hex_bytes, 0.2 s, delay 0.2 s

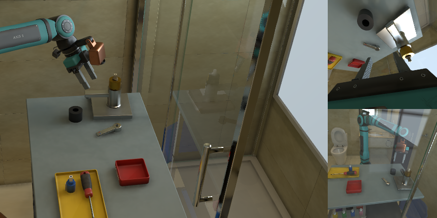R -156 1089 1659, 51 85 -12, 26 -2 97, 60. Base. Camera 2104, 6 58 81, 99 -11 0

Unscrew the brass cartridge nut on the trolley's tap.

7BE9297B795397EC06755800800800
